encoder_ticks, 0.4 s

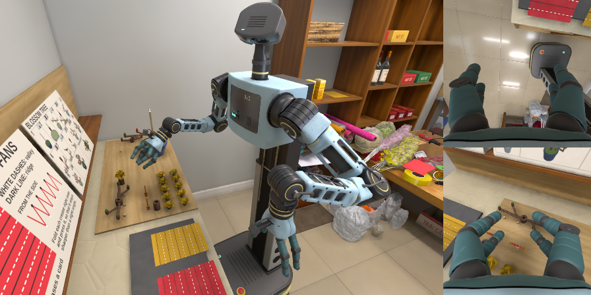R joints -18 29 1 128 27 -51 92, 491 -245 210, 80 22 -56, 27 -96 0, 48, tips 19 -32 132, 19 31 131, -19 31 130, -19 -31 131. L joints -38 43 39 139 59 -110 102, 260 398 215, 0 0 -100, 0 -100 0, 112, tips 19 66 131, 19 -66 131, -19 -66 131, -19 66 131. Torso joints 781. Base. Camera 600 696 751, -43 -77 -47, -88 48 2
1848,2378,2059,3504,2355,1472,3098,48,19,-32,132,19,31,131,-19,31,130,-19,-31,131,1611,2533,2497,3625,2717,798,3211,112,19,66,131,19,-66,131,-19,-66,131,-19,66,131,781,0,0,2048

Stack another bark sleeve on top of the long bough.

1748,2185,1917,3465,2064,1585,3130,47,19,-32,132,19,31,131,-19,31,131,-19,-31,131,1611,2533,2497,3625,2717,799,3210,112,19,66,131,19,-66,131,-19,-66,131,-19,66,131,781,0,0,2048
